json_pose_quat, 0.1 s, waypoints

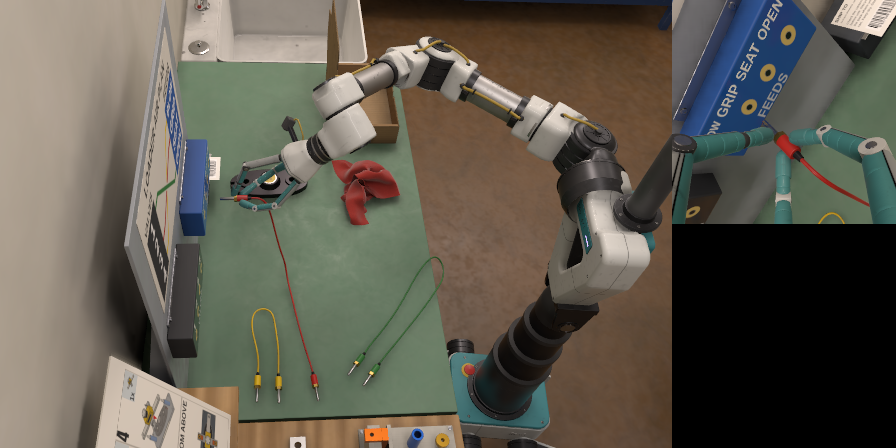R 757 -63 253, 72 8 -69, -68 -8 -73, 16, tips 0 -18 199, 11 6 199, -11 6 199. Camera 591 759 1314, -3 -59 -81, -100 -6 7
{"arm": {"position": [0.757, -0.063, 0.253], "rotation": [0.296, -0.687, 0.608, -0.265], "gripper": 0.016, "thumb": [0.000, -0.018, 0.199], "index": [0.011, 0.006, 0.199], "middle": [-0.011, 0.006, 0.199]}}

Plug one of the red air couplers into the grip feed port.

{"arm": {"position": [0.783, -0.061, 0.258], "gripper": 0.000, "index": [0.002, 0.005, 0.197], "middle": [-0.002, 0.005, 0.197]}}
